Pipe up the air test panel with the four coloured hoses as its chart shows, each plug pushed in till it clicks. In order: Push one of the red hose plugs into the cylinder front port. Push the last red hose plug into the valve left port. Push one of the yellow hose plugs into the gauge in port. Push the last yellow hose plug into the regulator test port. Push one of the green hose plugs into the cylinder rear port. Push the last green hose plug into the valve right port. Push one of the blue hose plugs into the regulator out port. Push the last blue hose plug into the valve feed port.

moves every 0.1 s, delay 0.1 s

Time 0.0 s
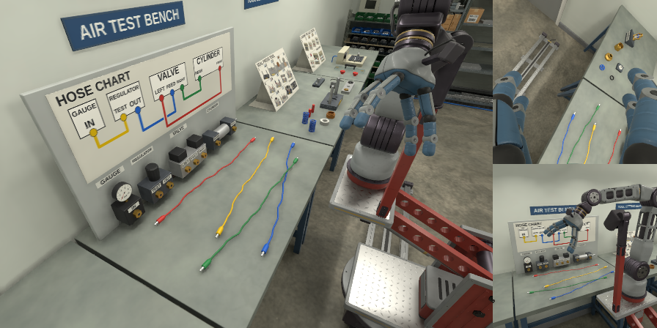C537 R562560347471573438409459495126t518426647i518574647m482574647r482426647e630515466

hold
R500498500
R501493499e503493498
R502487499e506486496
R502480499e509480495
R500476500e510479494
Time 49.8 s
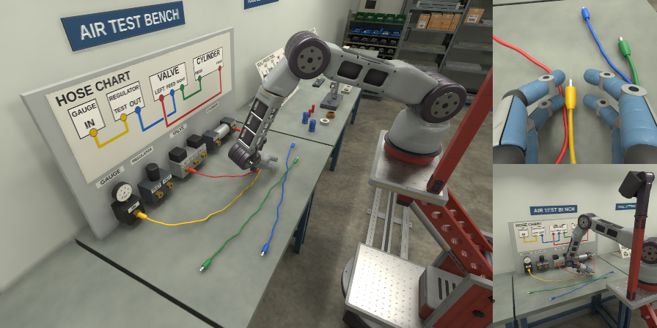C537 R523672479542559569585501447022t518481647i518519647m482518647r482478647e541551438

R494503504499498499500r500508499
R495503503r500507499
R498503501
Rt500504500i500496500m500496500
Rt500506500i500494500m500494500r500504501
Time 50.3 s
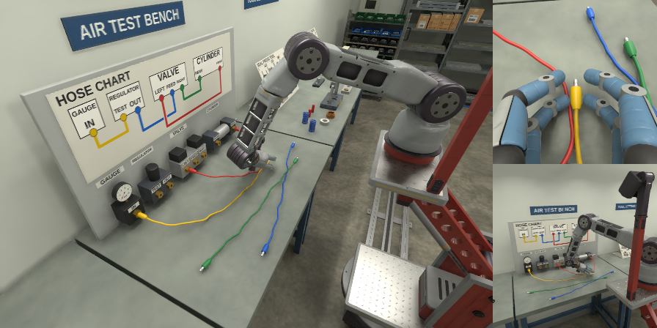C537 R522672480542559569585500448022t518481647i518519647m482518647r482485646e541552439

Rr500503501
Rt500506500i500494500m500499500r500501501
Rt500505500i500494500r500499500
Rt500506500i500494500
Rt500506500i500494500m500499499
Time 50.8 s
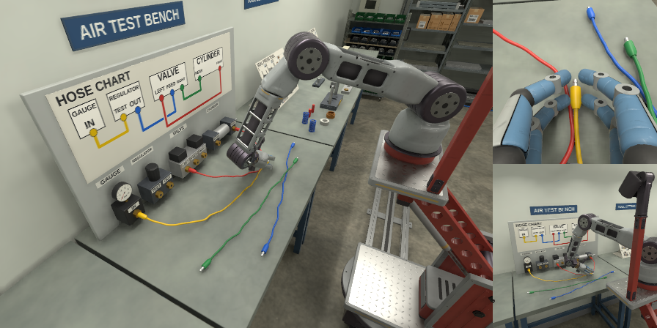C537 R521672480542559569586500448006t518489647i518511647m482516648r482486647e541552439

Rt500505499i500494499
Rt500506499i500494499
Rt500506499i500493499
hold
Rt500508496i500487494m500488496r500510497
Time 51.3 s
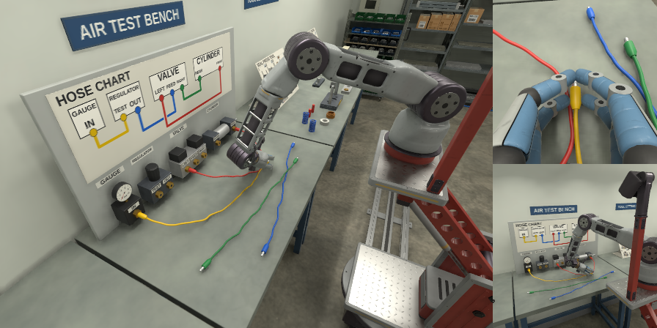C537 R522672480542559569585500448000t518495648i518507648m482516647r482485646e541552439

Rt500518490i500473484m500474488r500524489
Rt500527482i500461472m500463478r500536479
Rt500529480i500459468m500461474r500540475
Rm500462475
R500498499t500528481
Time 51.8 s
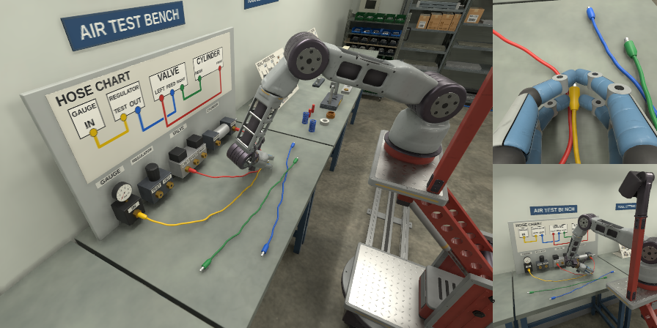C537 R522672481542559569586500448000t518497646i518506648m482511646r482486646e541552439

R500490499500499499500i500459469
R495480495499496500500
R488474489498492500500
R481475483497487500500
R476483479497484500500
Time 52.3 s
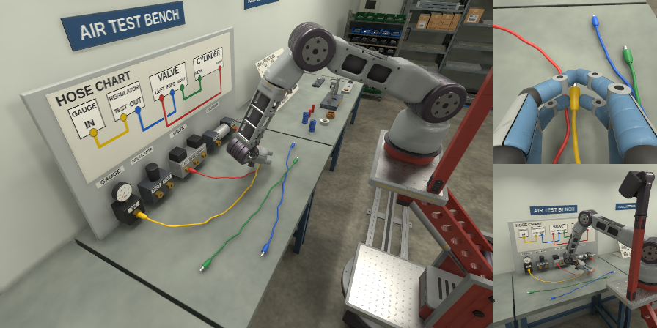C537 R518664477536560571589499455000t518497646i518506648m482511646r482487646e543546436

R474488476497483501500
R473490475496482501500
R474489475496482500500
R474489476496482500500
R473490476496482501500
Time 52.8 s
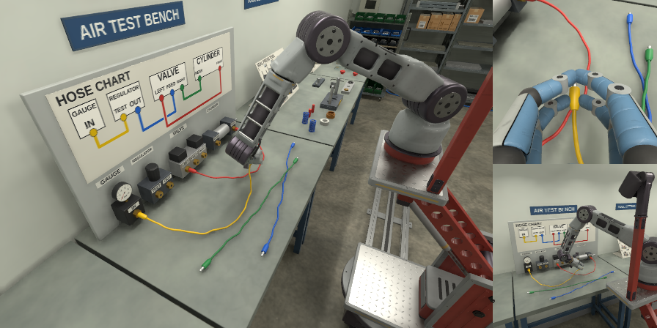C537 R504657465512565575599498486000t518497646i518506648m482511646r482487646e547538427

R473490476497482501500
R472492474497482501500
R472493474498482501500
R471494473498481501500
R470495472499481501500
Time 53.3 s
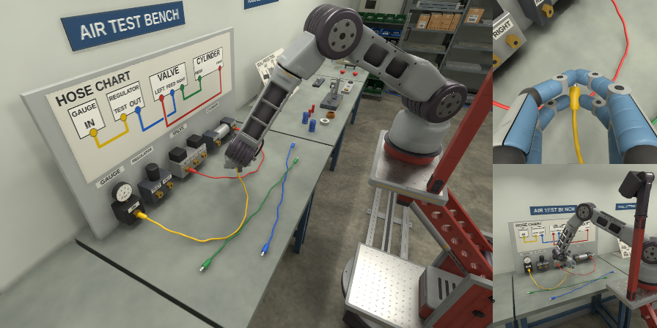C537 R489653451487569572598499518000t518497646i518506648m482511646r482487646e551534420

R469496471500482502500
R469498471500482502500
R469499471501481502500
R469499470501481502500
R469500469502482502500
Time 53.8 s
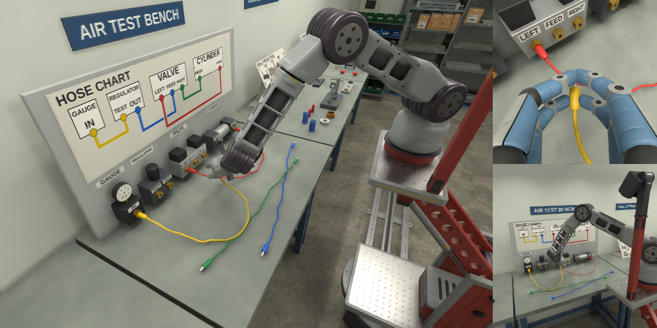C537 R472651436463567564587501550000t518497646i518506648m482511646r482487646e552535414

R468501469502482503500
R468502469503482503500
R468502470503482503500
R468502469503481503500
R468501470502481503500
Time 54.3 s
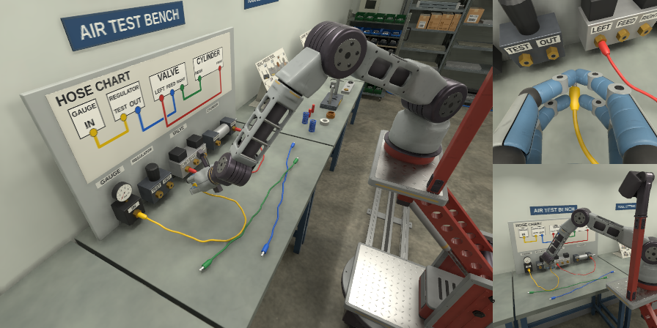C537 R455652419441563551566501575000t518497646i518506648m482511646r482487646e551541409

R469505474502484502500
R469511482502487502500
R474516491501491501500
R481516500500495501500
R489511503
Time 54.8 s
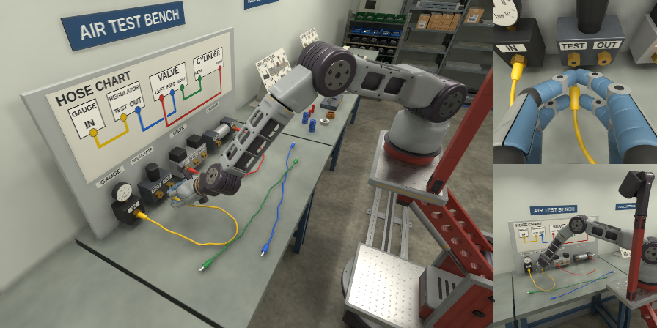C537 R439656409429559538547499588000t518497646i518506648m482511646r482487646e547551407

R495506502
hold
hold
hold
hold
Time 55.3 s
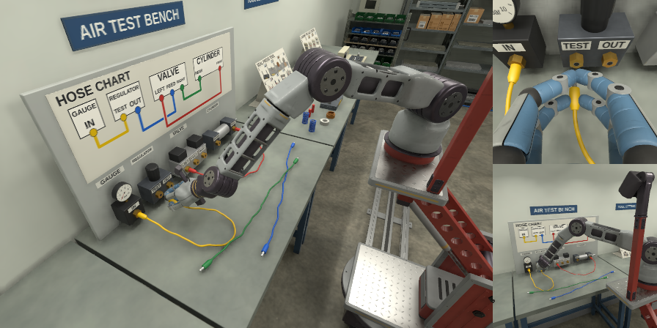C537 R437659409428559537546500589000t518497646i518506648m482511646r482487646e546555408

hold
R494500505
R488500509500500499500
R487500509
R490499507
R492500506
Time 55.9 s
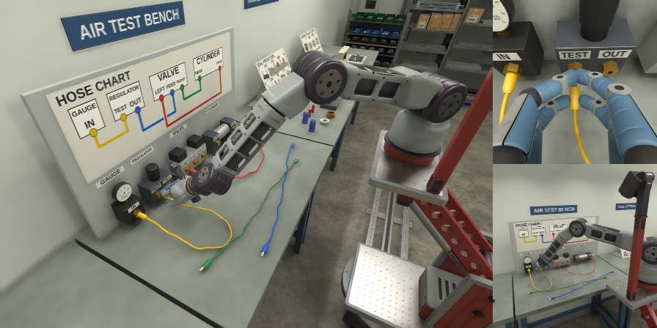C537 R433659412429560537546500589000t518497646i518506648m482511646r482487646e544557410

R492500505
R492500503
R492500503
hold
hold
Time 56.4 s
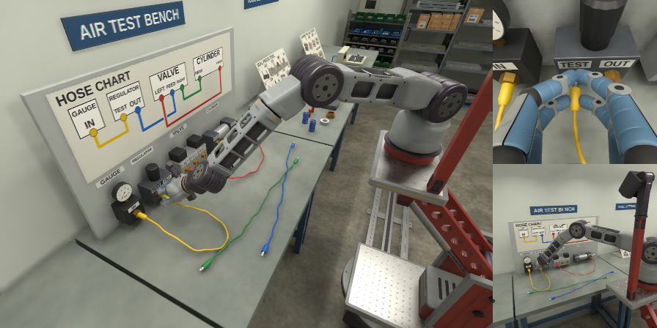C537 R430659414429560537546499589000t518497646i518506648m482511645r482488646e543560411

hold
R495500503
R491500505
R489499506r500538476
R487499507m500463476
hold
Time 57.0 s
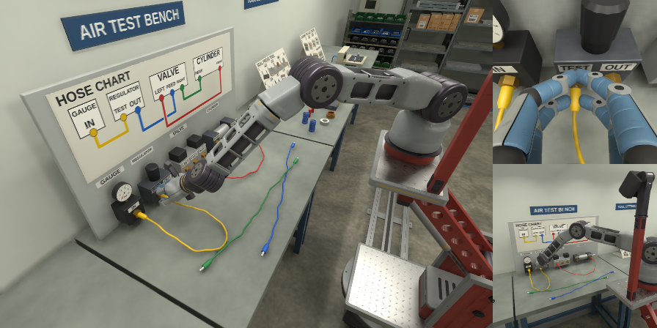C537 R428659415430560537546499589000t518497646i518506648m482512645r482488645e543561412

hold
R495500503500500501500
R498500501
R501500500
R504501498
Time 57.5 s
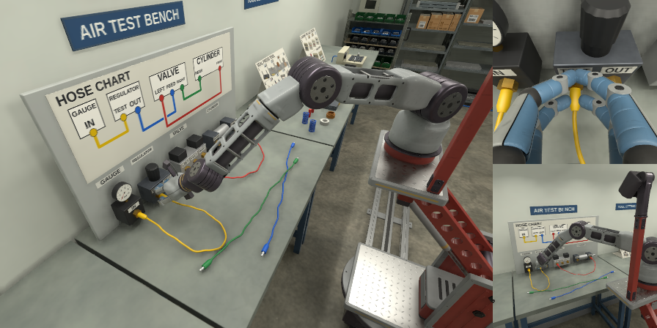C537 R428659415430561537546499589000t518497646i518506647m482511645r482488645e543561412

hold
R503501499
hold
hold
R502501499t500524484i500463474m500466479r500535479
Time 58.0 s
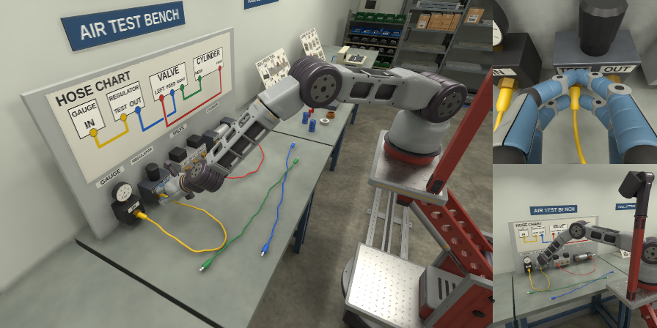C537 R428659415429560537546500589000t518497646i518506647m482511645r482487646e543561412

R501501499t500508493i500483488m500482491r500519490
Rt500488499i500508497m500503499r500498499
Rt500481501i500517500m500511501r500490501
Rm500512501r500488501
Rt500490501m500511501
Rm500504500r500496500
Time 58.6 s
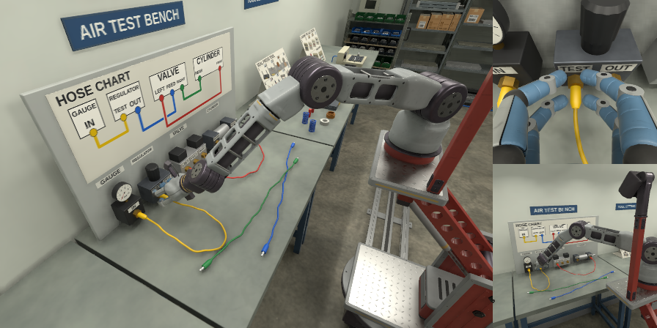C537 R428659415429560537546500589021t518480647i518518646m482520646r482480646e543561412

R501499500i500502500
R504492499m500498500r500501500
R510484497500501500500
R522478500499505499500
R533478506498509498500
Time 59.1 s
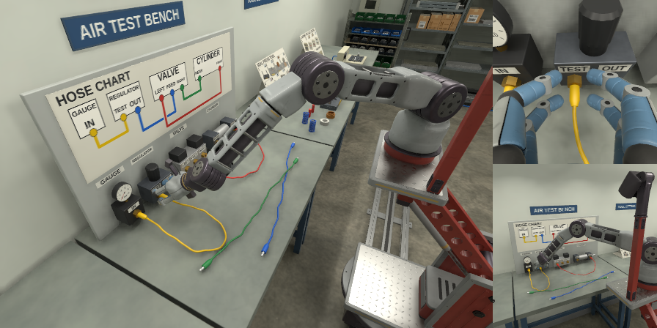C537 R430655414429560538547500588029t518477646i518523647m482523646r482477646e544557412

R541484516497513498500
R545492524497517497500
R547497528497519497500
R548497529497520497500
R548497529496520496500
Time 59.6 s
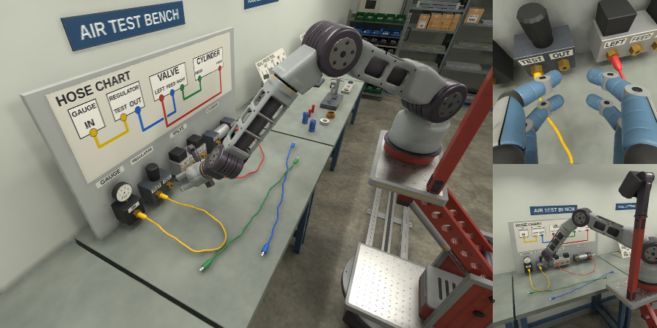C537 R451649423442564550566502575029t518477646i518523647m482523646r482477647e550540412

R548498529496520496500
R548499528497519497500
R548499528498519497500
R547500528498520497500
R547502529499520497500
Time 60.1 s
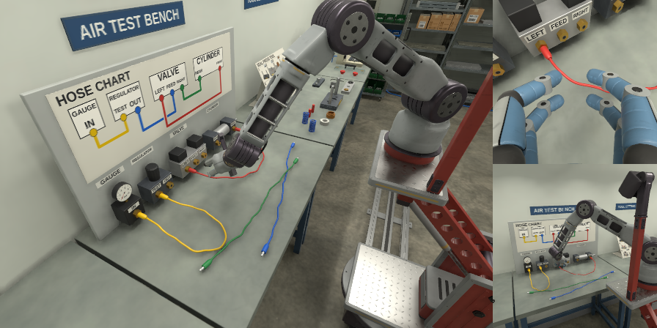C537 R477648438464570561587502549029t518477646i518523647m482523646r482477647e555529416

R548503528500519497500
R548504528501519498500
R548505527502520498500
R548507527503520498500
R547508527503519499500
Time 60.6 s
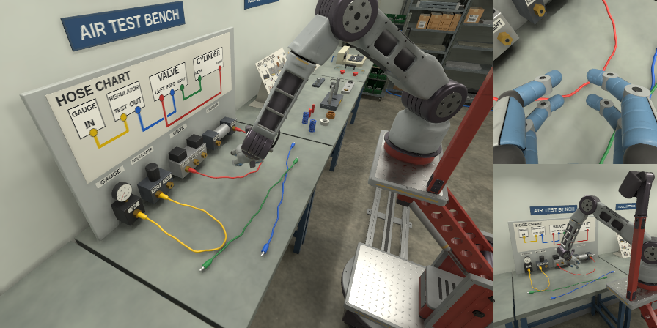C537 R502649454489571570599499517029t518477646i518523647m482523646r482477647e557524421

R547509527504519499500
R547509526505519499500
R547510526505519499500
R547511527505519499500
R547511526505519499500
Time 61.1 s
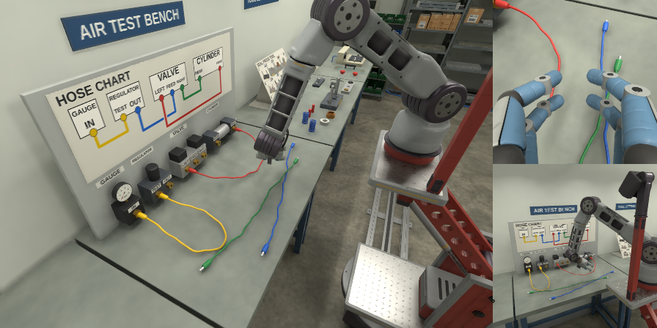C537 R528654468514566574598498483029t518477646i518523647m482523646r482477647e554525427

R544509524505517499500
R540508522504516499500
R531507517503512499500
R521505512502509499500
R511502506
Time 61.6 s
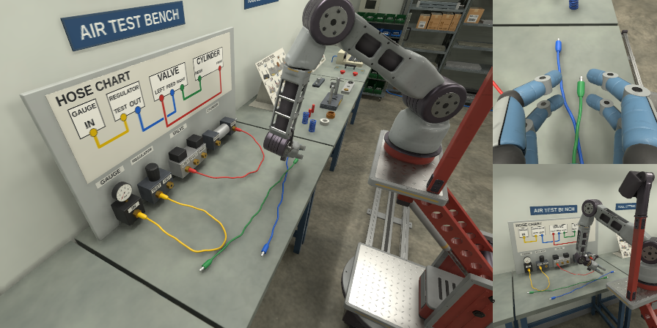C537 R550659480536560571589500455029t518477646i518523647m482523646r482477647e551530437

R504501502501502500500
hold
R499500500
hold
hold
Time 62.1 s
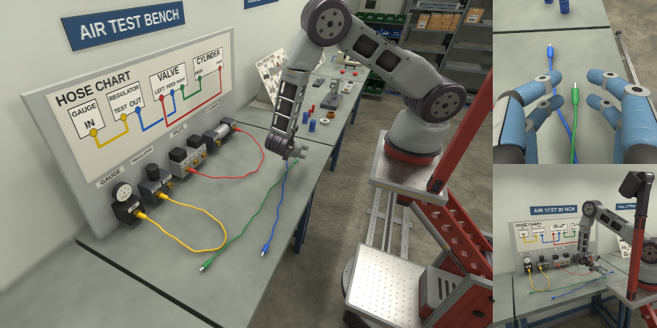C537 R553659481540559570587500451029t518477646i518523647m482523646r482477647e550530438

R502508504t500503500i500496500m500497500r500503500
R504517509t500505500i500495500m500496500r500505500
R504523511500501500500i500495500m500496500
R504524509t500503499i500495498m500496499r500504499
R502522506t500511496i500483493m500484494r500516494
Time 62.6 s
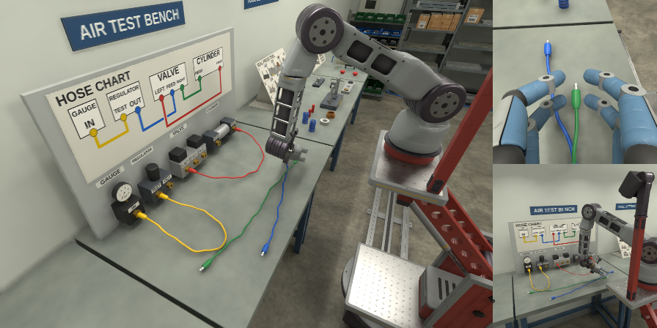C537 R554666485540559570587500450020t518482646i518518647m482519646r482481646e548536441

R501518503t500502500i500498500m500498500r500502500
R500511500t500502502i500499502m500499502r500502502
Rt500500502i500502503m500506503r500494503
R500502500t500503501i500498501m500503501
Rt500505500i500496500
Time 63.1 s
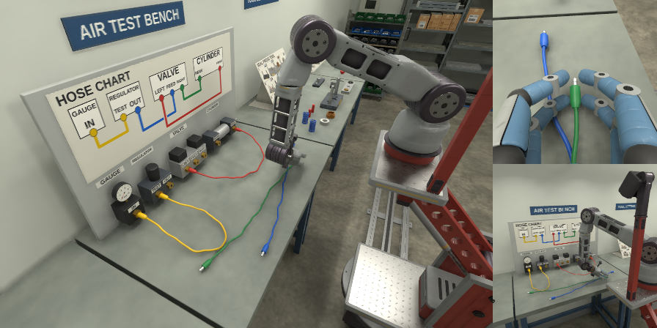C537 R554672486540559570587500450009t518487647i518512646m482516646r482485646e544542442

Rt500505500i500496500
Rt500505500i500496501
Rt500505500i500496500
Rt500502499i500497499m500498500r500503500
Rt500508495i500487493m500487495r500513495
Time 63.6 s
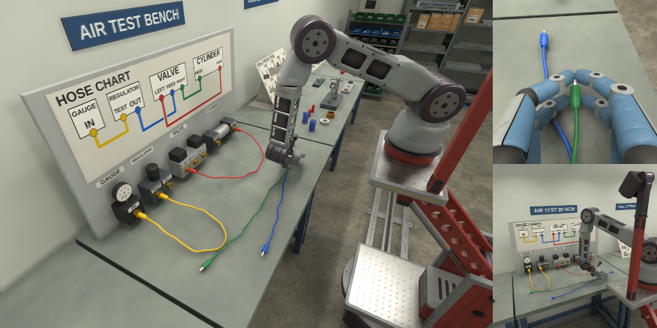C537 R554672486540559570587500450000t518494647i518507647m482516646r482485646e544542442

Rt500517489i500474484m500474487r500526487
Rt500525483i500464473m500463477r500537476
Ri500465474
Rr500536478
Rm500466479
Ri500465475r500536478
R500499500
R500492500
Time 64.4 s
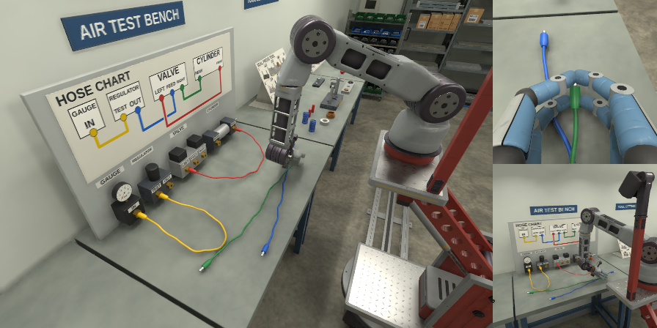C537 R554673486540559570587500450000t518496644i518505645m482512645r482487645e544542442

R499482500499499500500
R493475501498494500500
R485474502497489500500
R480479503496484500500
R477484504496482501500
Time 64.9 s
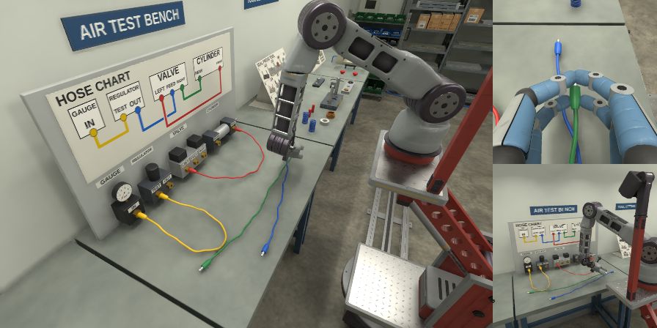C537 R550663487532561572592499460000t518496644i518505645m482512645r482487645e549533442

R476488503495481501500
R476489503495481500500
R477489504495481501500
R476489504496481501500
R476490503496481501500
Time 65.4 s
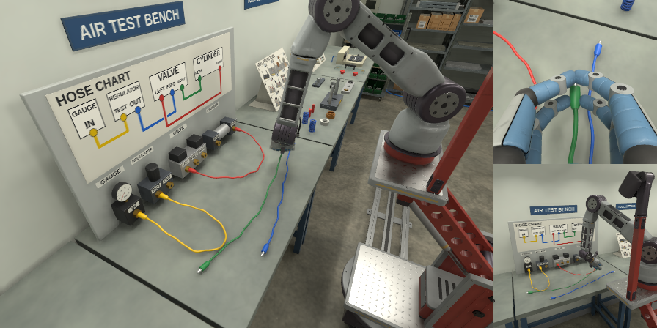C537 R537656489506568573600498493000t518496644i518505645m482512645r482487645e555523442

R475492503497480501500
R474492503497480502500
R473494503498480502500
R473495503499481502500
R473496503500481502500
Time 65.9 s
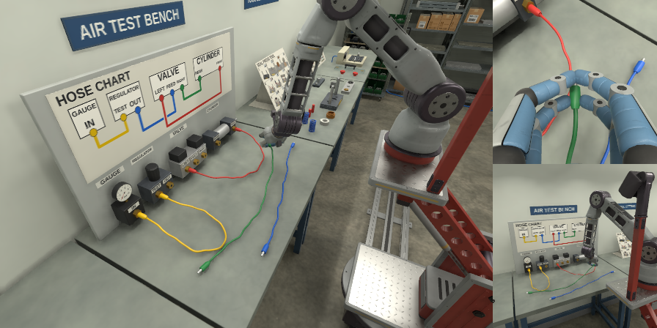C537 R522652490480571568596500529000t518496644i518505645m482512645r482487645e559517446

R472497503501480502500
R472499503502480502500
R472501503503480503500
R472501503503481503500
R471501503503481503500
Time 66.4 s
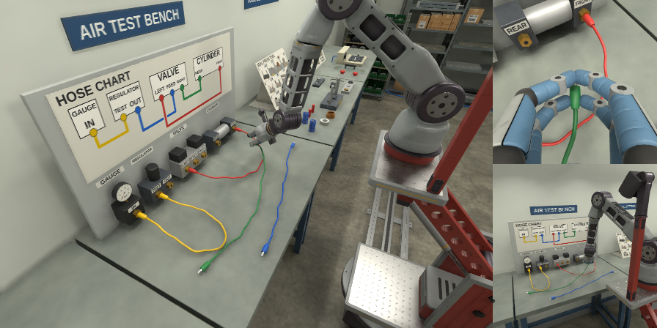C537 R507652491455567559580501560000t518496644i518505645m482512645r482487645e559517451

R471501503503481504500
R471502503503480504500
R471503503504481504500
R471507505503483503500
R471513507502486502500
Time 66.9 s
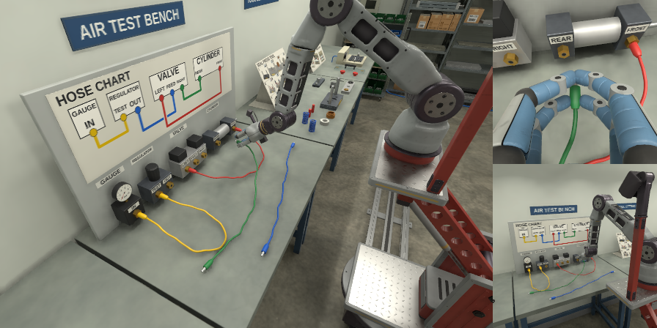C537 R491652492434561544556500583000t518496644i518505645m482512645r482487645e557522459

R477516508501491502500
R484516506
R492510504
R497504502
hold
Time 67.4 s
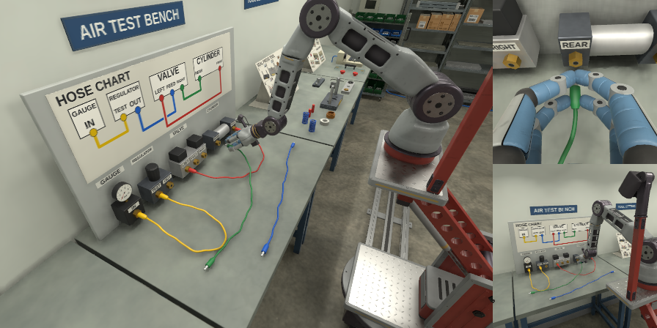C537 R482659495428559537546500589000t518496644i518505645m482512645r482487645e553531465

hold
hold
hold
hold
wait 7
R493500504500499499500
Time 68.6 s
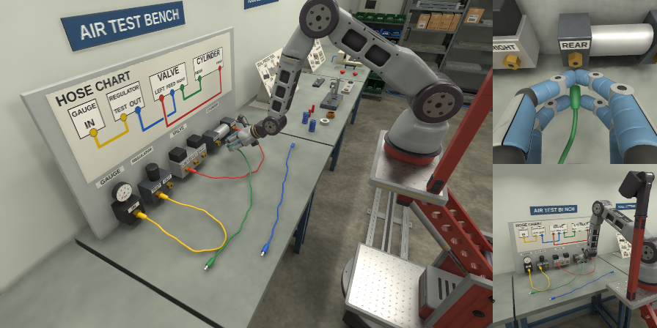C537 R482659495428559537546500589000t518496644i518505645m482512645r482487645e553531465

R487500507
R487500508499500499500
R490500506499500499500
R491500506
R492500504
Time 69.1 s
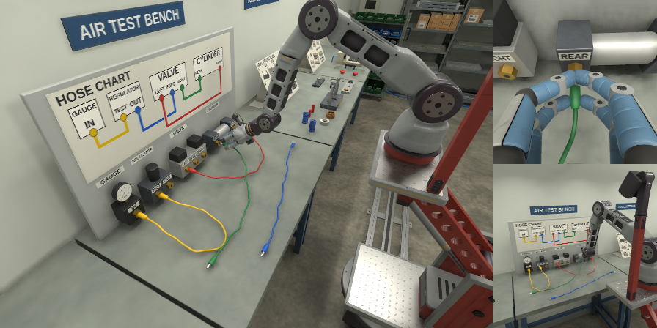C537 R476659498429560536546500589000t518496644i518505645m482512645r482487645e553532466

R492500504
R493500504
hold
R497499501
hold
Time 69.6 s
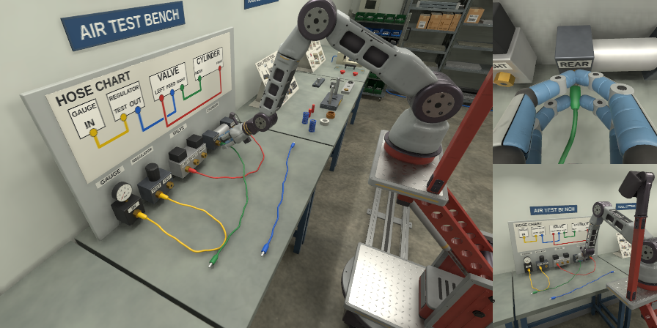C537 R474659499429561536546500589000t518496644i518505645m482512644r482487645e552533467

hold
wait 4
R495499503
R491499504
R489499505
R488499506
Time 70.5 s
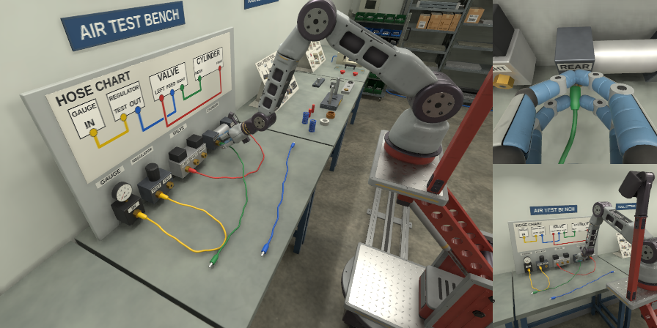C537 R473659500430561536546500589000t518496644i518505645m482512644r482487645e552534467

R489498506
R493498504
R496498502
R499498500
R502499499
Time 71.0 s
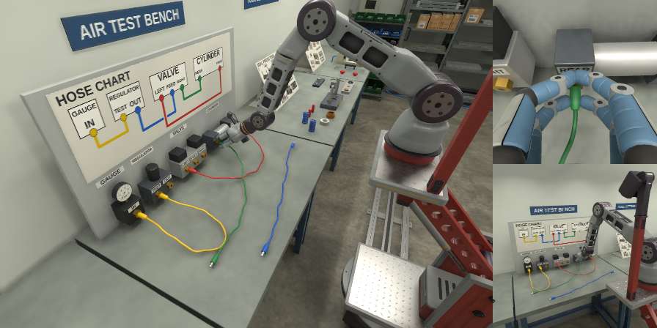C537 R472659500430562536546500589000t518496644i518505645m482512644r482488645e552534468

R504499498
R504499498
hold
R503500498
hold
hold
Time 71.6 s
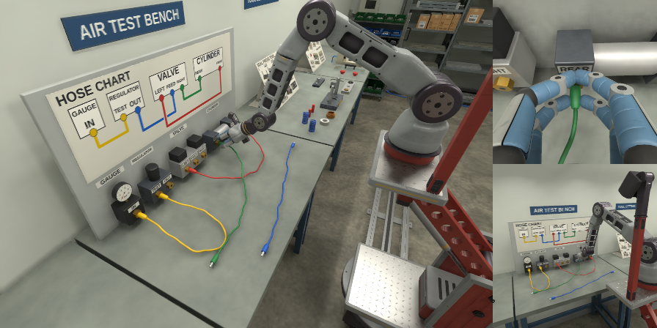C537 R472659500429560536546500589000t518496644i518505645m482513645r482487645e552534467

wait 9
R502500499t501522486i500467477m500467480r500534479
Rt501511493i500480487m500478489r500523488
Rt500492500i500503498m500498499r500502498
Rt500482502i500517501m500510502r500490501
R501500499t500483502i500518502m500511501r500489501
Ri500515503m500511502r500489502
Rm500505501r500495501
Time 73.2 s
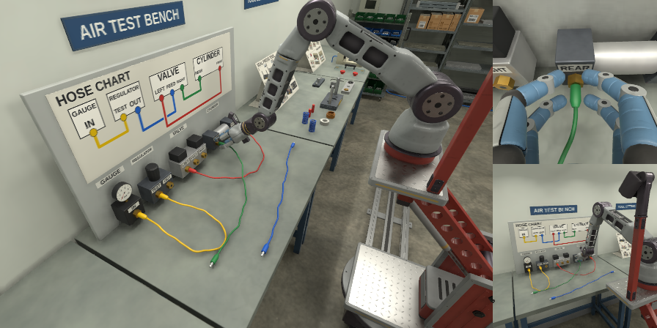C537 R472659500429560536546500589024t518479646i518519646m482521646r482479646e552534467

R501499500m500501500r500499500
R505492498m500499500r500501500
R509484493500499499500
R511478481500495499500m500499500
R510478468500491498500
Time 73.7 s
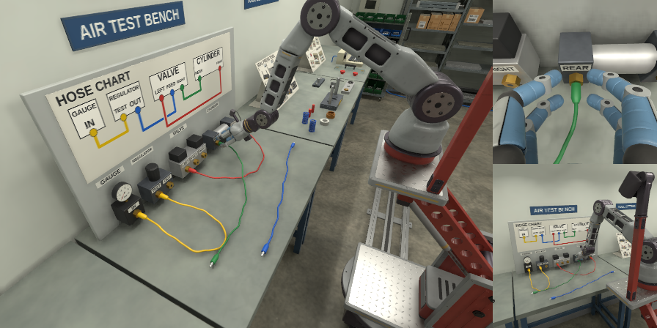C537 R475654498429561535545500589030t518477646i518523647m482524647r482477647e554530466

R507484458500486497500
R502493452499482496500
R499497450499481496500
R499497448500481496500
R499498448500481496500
